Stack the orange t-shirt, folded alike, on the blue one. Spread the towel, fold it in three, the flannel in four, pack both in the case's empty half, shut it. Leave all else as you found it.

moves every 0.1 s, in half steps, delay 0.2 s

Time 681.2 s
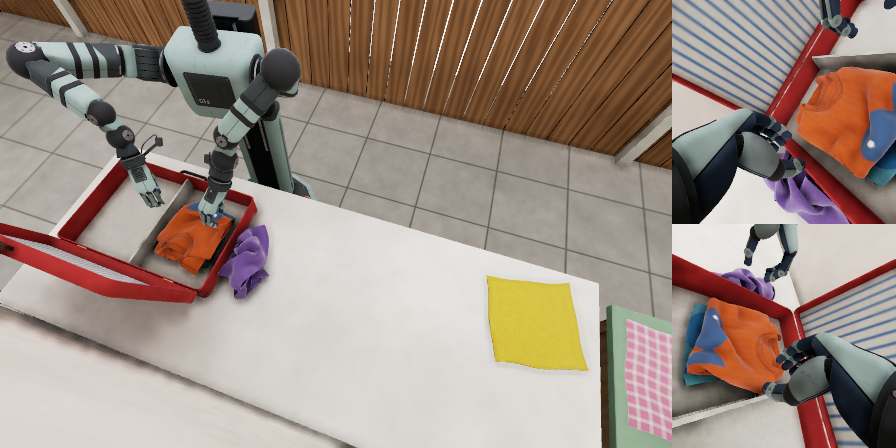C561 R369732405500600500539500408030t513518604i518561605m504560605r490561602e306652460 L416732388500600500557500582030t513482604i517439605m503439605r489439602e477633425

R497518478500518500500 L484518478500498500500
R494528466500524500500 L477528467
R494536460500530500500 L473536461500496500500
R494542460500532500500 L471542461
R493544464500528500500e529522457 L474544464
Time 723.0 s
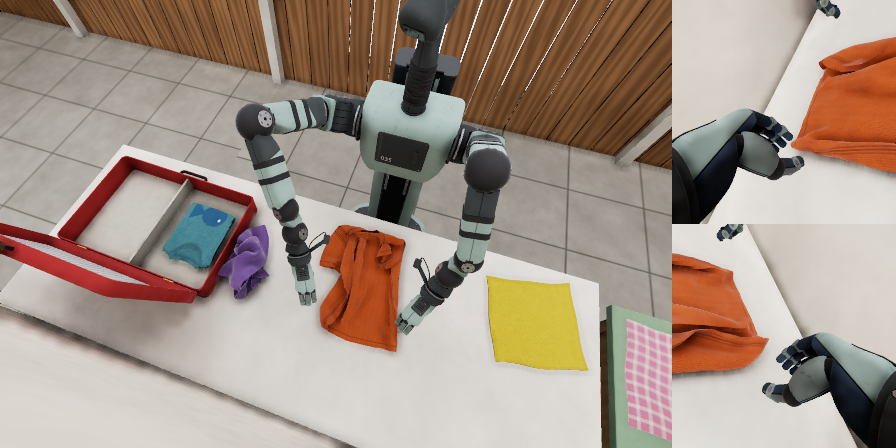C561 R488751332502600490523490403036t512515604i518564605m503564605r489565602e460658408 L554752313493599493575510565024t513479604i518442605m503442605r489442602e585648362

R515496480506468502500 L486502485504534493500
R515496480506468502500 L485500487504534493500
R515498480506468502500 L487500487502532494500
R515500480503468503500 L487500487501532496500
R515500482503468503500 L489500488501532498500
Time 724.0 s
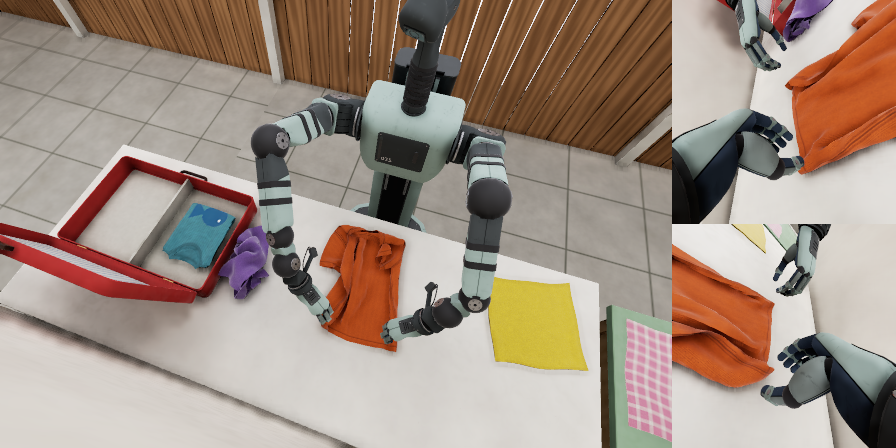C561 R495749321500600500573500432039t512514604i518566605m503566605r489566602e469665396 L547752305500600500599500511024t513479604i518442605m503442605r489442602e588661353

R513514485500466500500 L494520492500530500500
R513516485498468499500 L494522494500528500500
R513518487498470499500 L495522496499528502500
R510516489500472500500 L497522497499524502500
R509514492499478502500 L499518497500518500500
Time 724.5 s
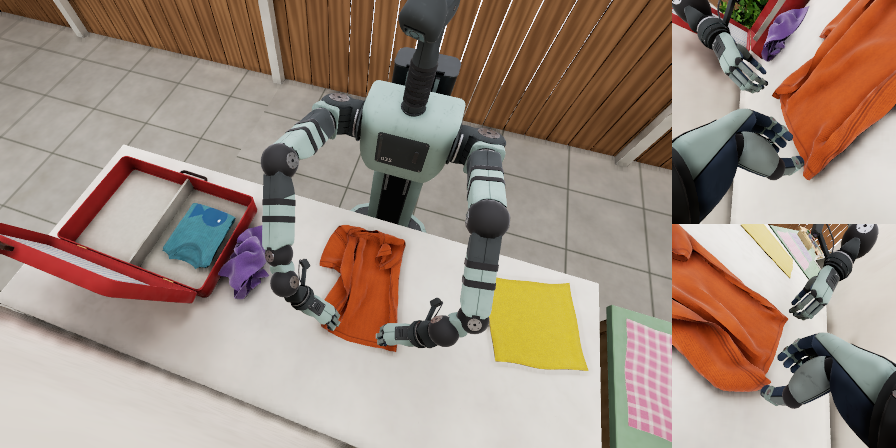C561 R499752316500600500590500457039t512514604i518566605m503566605r489566602e474675389 L545756303500600500599500484024t513479604i518442605m503442605r489442602e591675347

R508510494500484500500 L501514498500514500500
R504506499500492500500
hold
hold
R499500502
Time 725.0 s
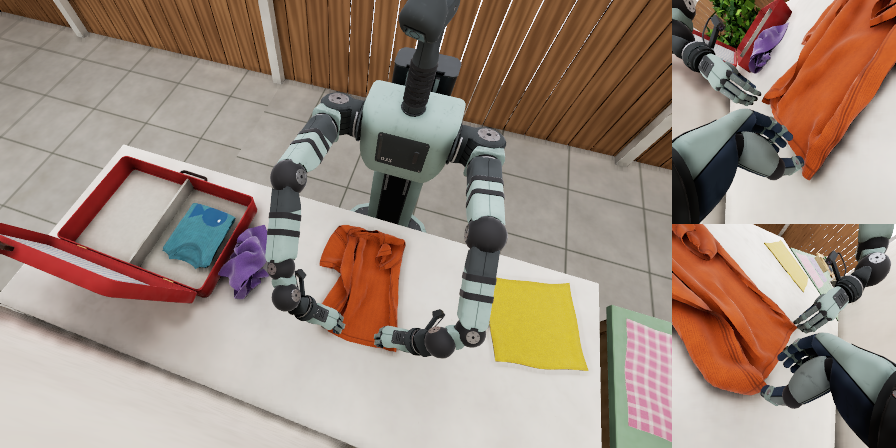C561 R501755314500600500596500471039t512514604i518566605m503566605r489566602e478681386 L545759302500600500596500471024t513479604i518442605m503442605r489442602e593683345

hold
R499502502 L499502502
R501510503 L501510503
R501518504 L503518503
R501528504 L504526501
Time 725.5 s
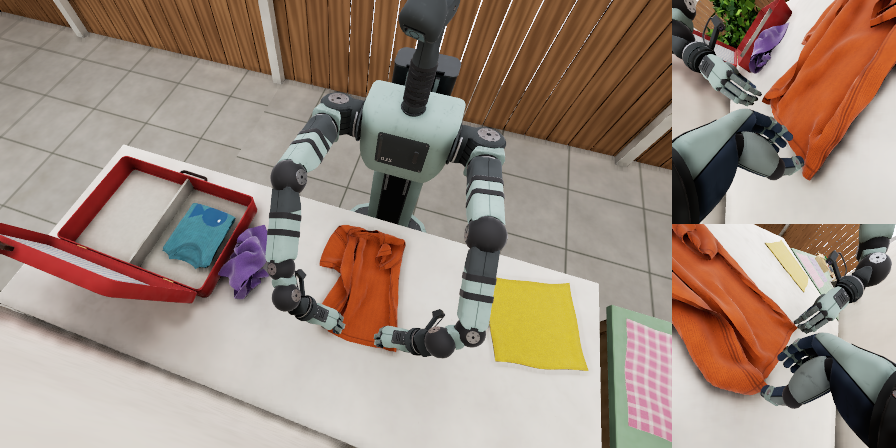C561 R500755314500600500596500471039t512514604i518566605m503566605r489566602e478682386 L545759302500600500596500471024t513479604i518442605m503442605r489442602e593683345

R499534504 L504530501
R499534504 L503532503
R499530504 L502528501
R501524504 L501522503
R501518504 L503516503
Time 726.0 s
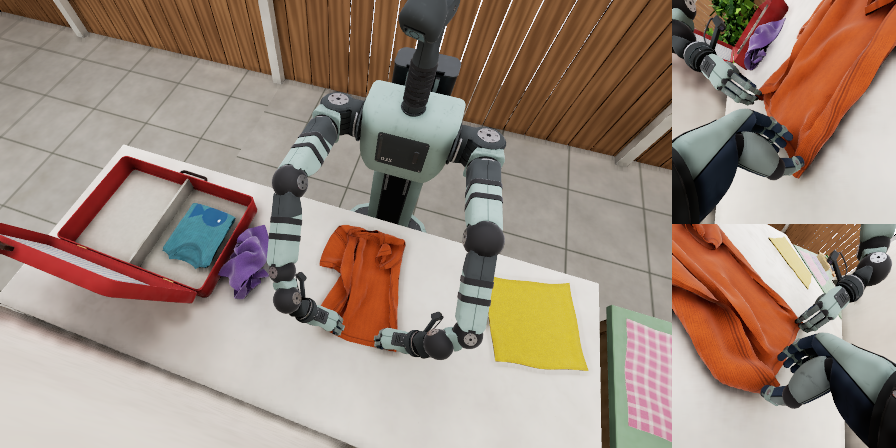C561 R500762314500600500596500471039t512514604i518566605m503566605r489566602e478687385 L545766301500600500596500471024t513479604i518442605m503442605r489442602e593689345

R499510502
hold
Li500501500m500501500
R501500503
hold
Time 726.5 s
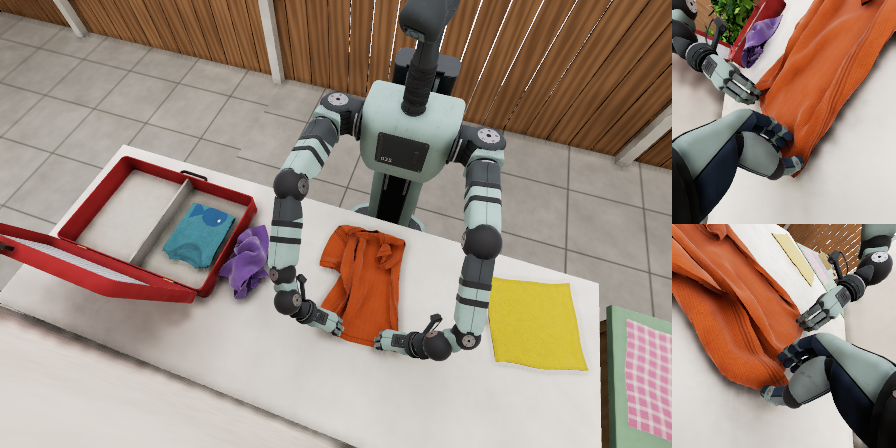C561 R500765315500600500596500471039t512514604i518566605m503566605r489566602e478689385 L546769301500600500596500471024t513479604i518442605m503442605r489442602e593690344

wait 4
Rt500504500i500497500m500497500r500496500 L499502504t500497500i500503500m500503500r500504500
Rt500505500i500495500m500495500r500495500 L496504505t500496500i500505500m500504500r500506500
Rr500495500 L494506504t500496500i500505500m500504500
Rt500504500i500496500m500495500r500495500 L494504504t500496500i500505500m500504500r500506500
Rt500503500i500496500m500496500r500495500 L496504505t500496500i500505500m500504500r500506500
Rt500503500m500496500r500495500 L496504505t500496500i500505500m500504500r500506500
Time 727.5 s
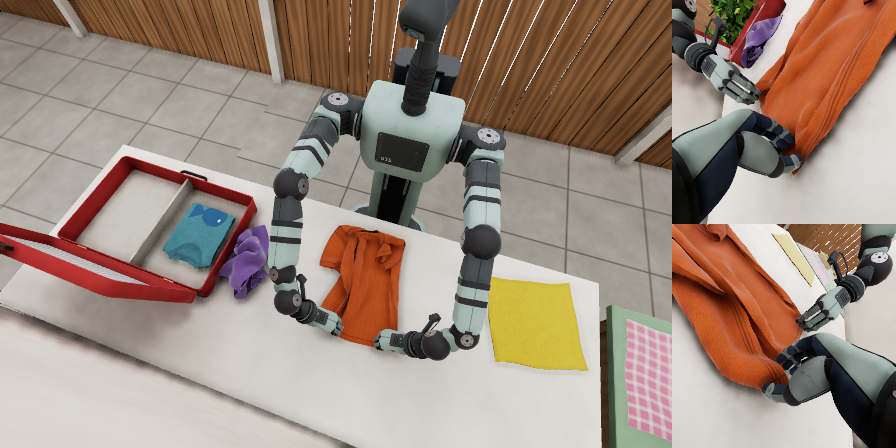C561 R500765315500600500596500471030t512518604i518561605m503561605r489561602e478689385 L545769302500600500596500471015t513475604i518448605m503447605r489448602e593691345

Rt500503500i500496500m500495500r500495500 L496504505t500496500i500505500m500504501r500506500
Rt500503500i500496500r500495500 L496504505t500496500i500506500m500504501r500506500
Rt500503500m500496500r500495500 L497504503t500496500i500506500m500504500r500506500
Rt500503500i500496500m500495500r500495500 L497504503t500496500i500506499m500505500r500506499
Rt500504500i500496500r500495500 Lt500495500i500507498m500505500r500505499
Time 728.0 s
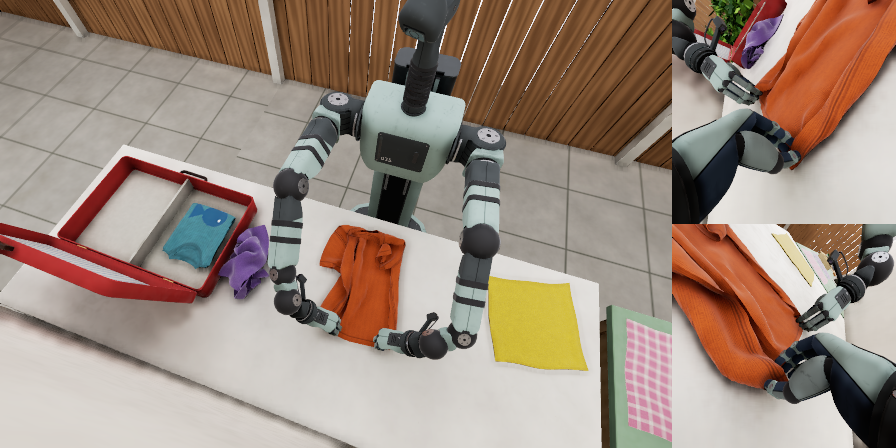C561 R500765315500600500596500471020t513522604i518555605m503554605r489553602e478689385 L543769302500600500596500471003t513470605i518455606m503454605r489457603e592690345

Rm500495500r500495500 L499504504t500494500m500505500
Rt500504500i500496500m500495500r500495500 Lt500498499m500506499
Rt500504500i500496500m500495500r500495500 Lt500492498i499503499m501503499
Rt500504500i500496500m500495500r500494500 L501506503t501482494i498508497m501505498
Rt500504500i500496500m500495500r500494500 Lt503474489i498512494m501506496
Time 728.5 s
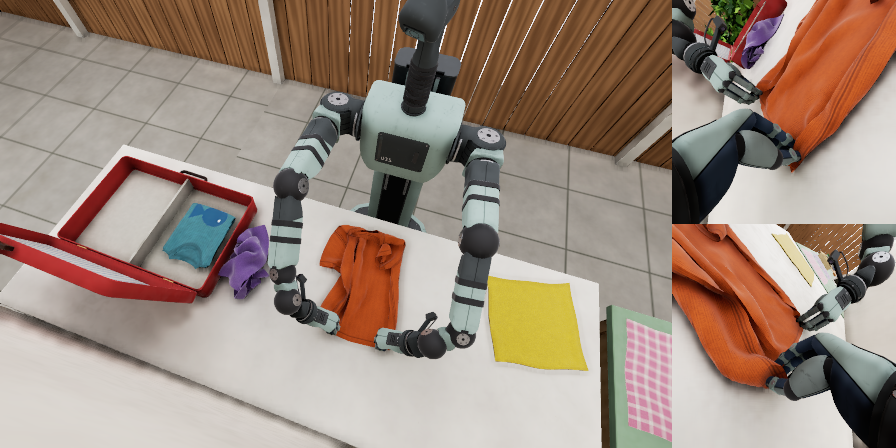C561 R500765315500600500596500471008t513527604i518550605m503547605r489546602e478689385 L543769302500600500596500471000t513471606i518458605m503458606r489462602e592690345

Rt500504500i500496500m500495500r500494500 Lt503472488i498514494m501507496
Rt500504500i500495500m500495500 Lt503473488
Rt500505500i500495500m500495500
Rt500505500i500495500 Lm500508496
Rt500506500i500494499
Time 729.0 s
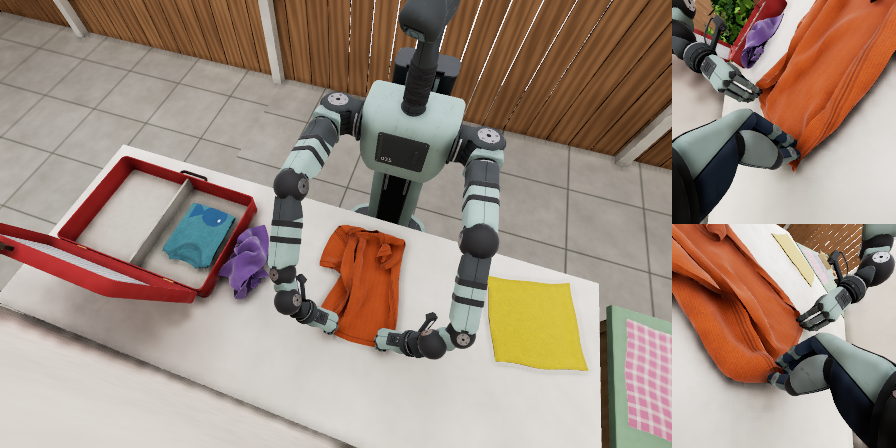C561 R500765315500600500596500471000t513531605i518545606m503541606r489538603e478689385 L543769302500600500596500471000t514468605i520460605m505458606r489462602e592690345

Rt500507499i500494498
Rt500513496i499492498m501495498
Rt502522491i498487495m501493496
Rt502528487i497484493m502491495
Ri497484493
hold
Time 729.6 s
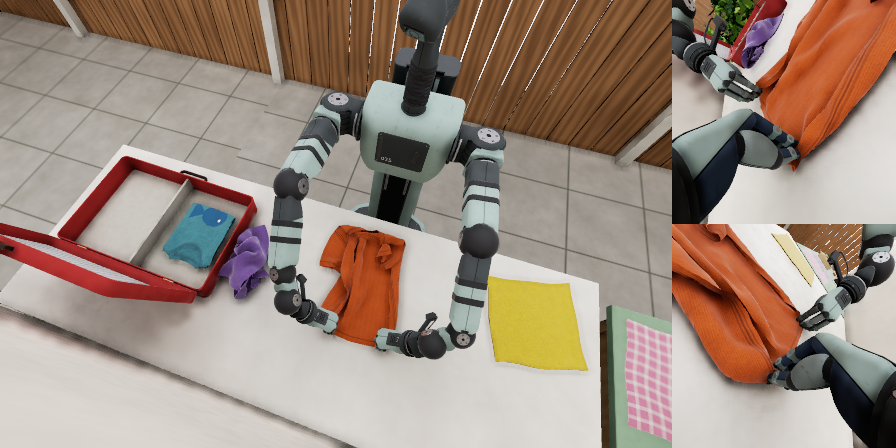C561 R500765315500600500596500471000t513532606i519543606m502539606r489538602e478689385 L543769302500600500596500471000t514468605i520460605m504458606r489462602e592690345

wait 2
Le504498499
Le514486496
Le520480496
Le523484495
Le522488499
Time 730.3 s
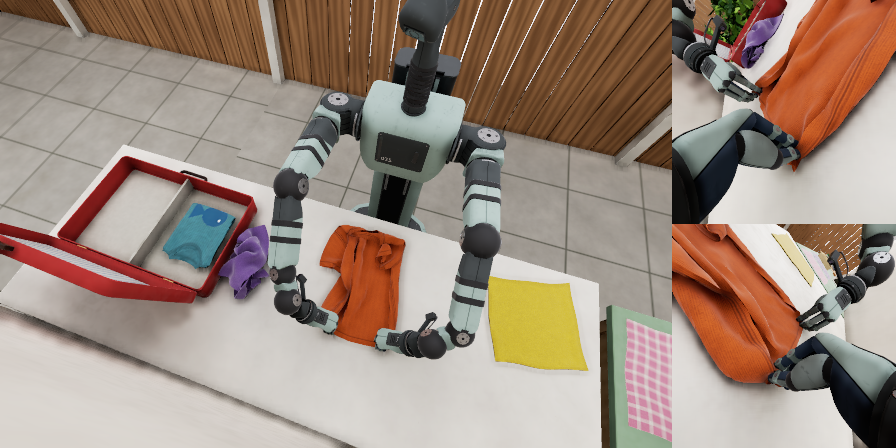C561 R500765315500600500596500471000t513533605i519543606m502539606r489538602e478689385 L543769302500600500596500471000t514468605i520460605m504458606r489462602e594687344

Le523494495
Le522498497
Le522502497
Le518506496
Le520510498
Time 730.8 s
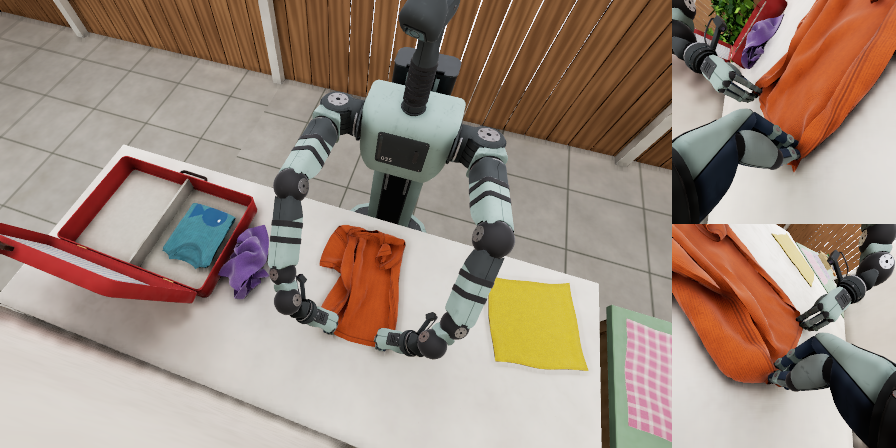C561 R500765315500600500596500471000t513533605i519543606m502539606r489538602e478689385 L543769302500600500596500471000t514468605i520460605m504458606r489462602e600685344

hold
Le511518497
Le511522497
Le509528499
R501498504 L503500503
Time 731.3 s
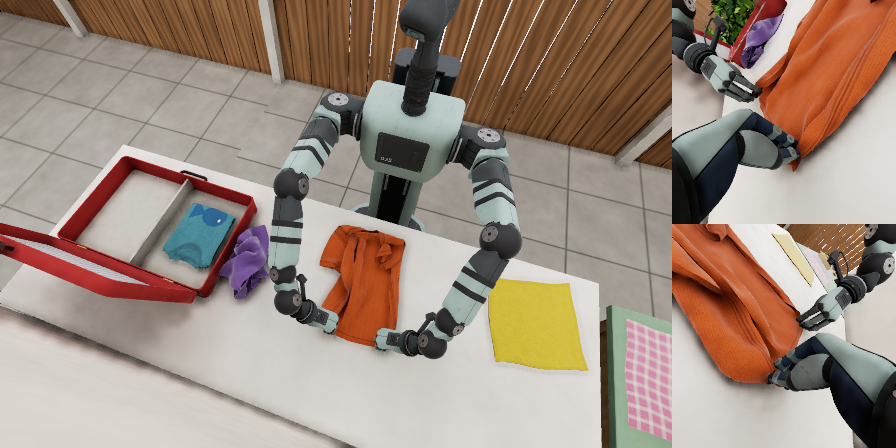C561 R500765315500600500596500471000t513533605i519543606m502539606r489538602e478689385 L543769302500600500596500471000t514468605i520460605m504458606r489462602e604688343

R497486509 L508482507
R492472518 L513460511
R489456528 L518438515
R490448535 L522428522e542456506
R494444538 L523428527e546456509
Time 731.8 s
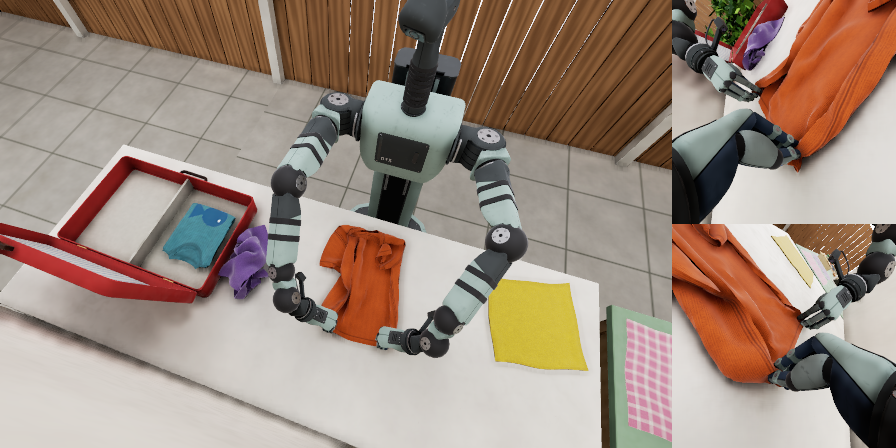C561 R499761317500600500596500471000t513533605i519543606m502539606r489538602e475681387 L544764304500600500596500471000t514468605i520460605m504458606r489462602e609683343

R496442543499498497500 L525432534501500503500
R496440549499498496500 L525436540
R497438554497500495500 L527436545503500505500
R500436557498500493500e470440553 L528436549502500507500
R504436558498500493500e470446557 L528438549502500507500
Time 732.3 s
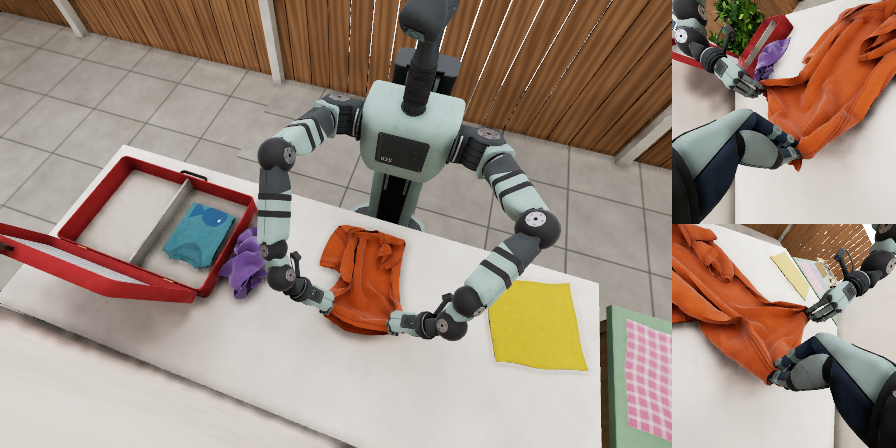C561 R497746327502600499596498471000t513533605i519543606m502539606r489538602e469663396 L551745311498600500596502471000t514468605i520460605m504458606r489462602e624672347

R504436556498500493500 L525440551502500507500
R505434554498500493500 L523440552504500506500
R507434553500498494500 L519438551504500506500
R510436552500498494500 L518436548503502505500
R510436552500500494500 L518434548503502505500
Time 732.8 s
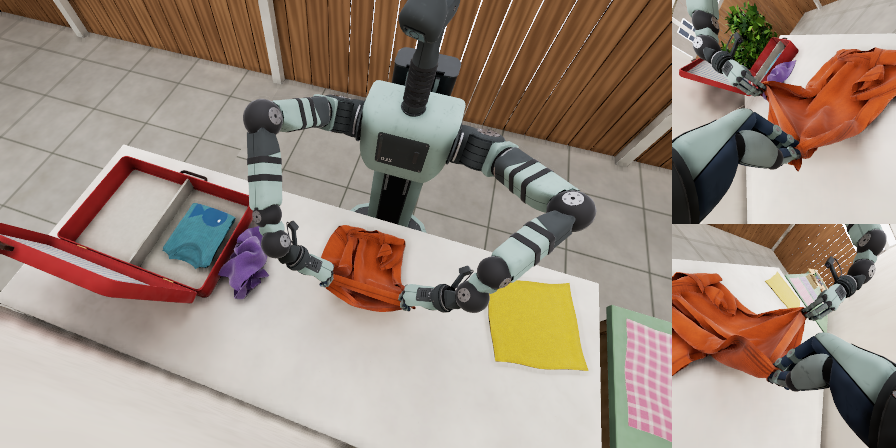C561 R498729341508600497595492471000t513533605i519543606m502539606r489538602e464649412 L557729324492600502596508472000t514468605i520460605m504458606r489462602e639666354

R510436552500500494500 L517436550503500505500
R510436552499500496500 L515436549503500505500
R511436550499500496500 L515436549503500505500
R511434548497500495500 L516434547503500505500
R509434547498500493500 L516434547503500505500e530498525
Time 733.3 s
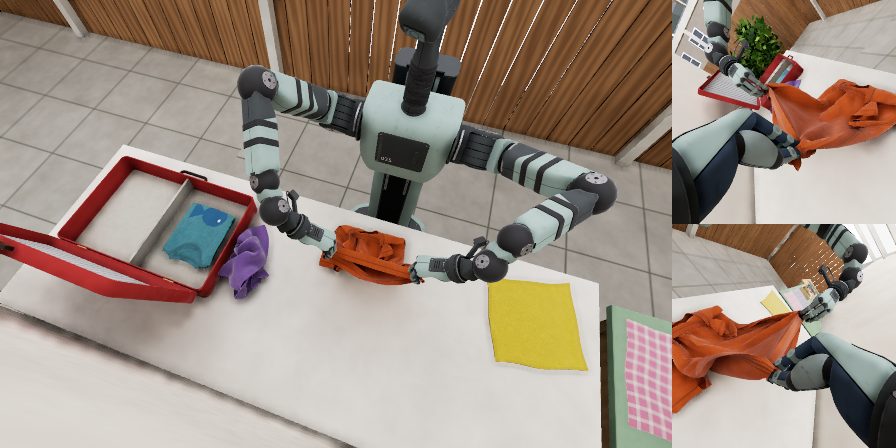C561 R501712354513599496595487471000t513533605i519543606m502539606r489538602e461640428 L561712336487599504595513471000t513468605i520460605m504458606r489462602e649662362

R510434546 L514434545502500507500
R511432544499498496500 L513432542
R509432541500498494500 L513432538501500504500
R507430536498500493500 L511432535503500505500
R506428534498500493500 L510428533502500507500
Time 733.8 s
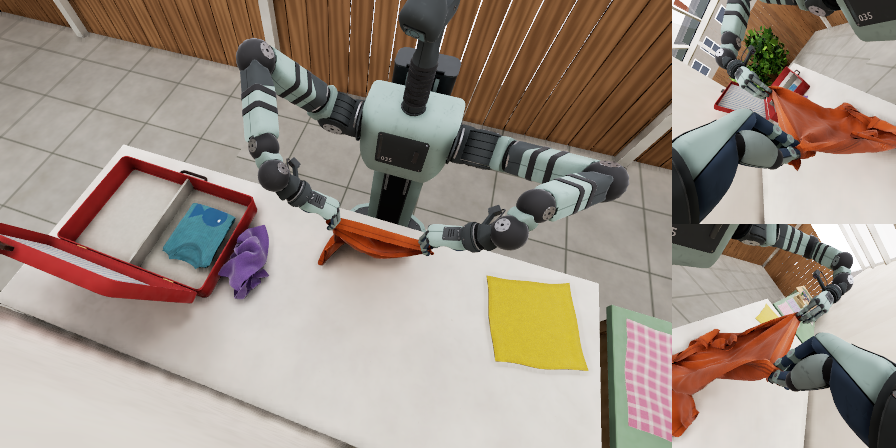C561 R504694366517598495594482472000t513533605i519543606m502539606r489538602e459637444 L565694348482598505594518472000t513468605i520460605m504458606r489462602e656661369

R508428532497500495500 L511426531502500507500
R507426530498500493500 L511426529502502507500
R506426527498500493500e485514525 L510426527502502507500e498488506
R504424525498500493500e482518517 L507424523502500507500e494486504
R505424523498500493500e485514512 L508424522504500506500
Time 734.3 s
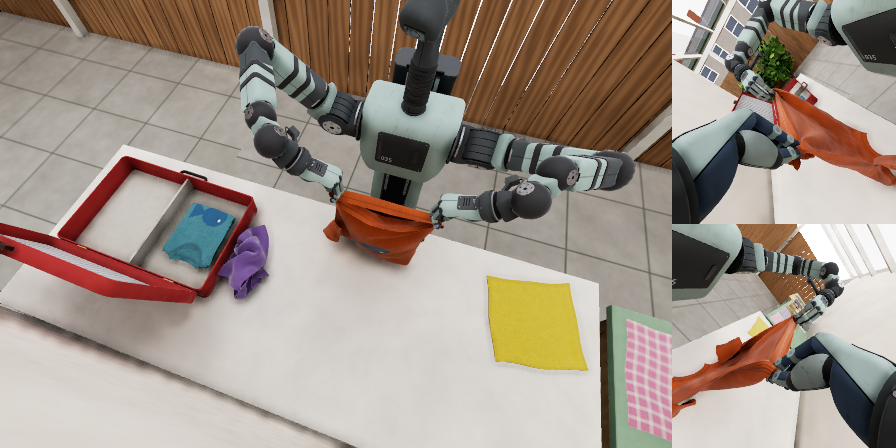C561 R506674373524597493593475472000t513533605i519543606m502539606r489538602e457639454 L567674355476597507593524472000t513468605i520460605m504458606r489462602e658658373

R504430520500500494500e492508506 L508430520503500505500
R504438518499500496500e496504501 L507438517503500505500
R502454513499500496500 L504454512501500504500
R501468509 L503466509501500504500
R501486504
